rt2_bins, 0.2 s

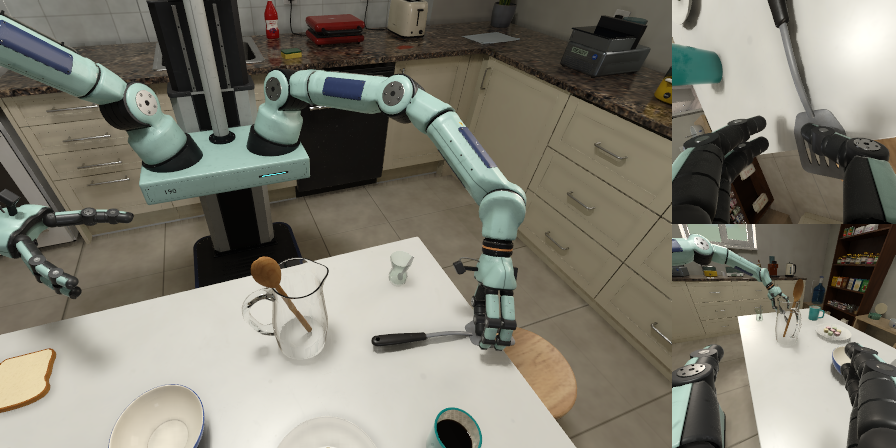R 550 -270 232, 38 88 -29, 91 -40 -3, 152, tips 0 -92 177, 15 90 178, -15 90 178. L 863 460 42, 52 -24 -82, -75 34 -57, 43, tips 0 34 176, 15 -32 178, -15 -32 178. Camera 1151 3 720, -71 25 -66, 32 95 2

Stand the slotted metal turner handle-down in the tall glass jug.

0 128 128 128 128 128 128 0 128 128 128 128 128 128 128 128 128 128 130 128 128 128 128 171 128 129 129 128 128 128 128 128 128
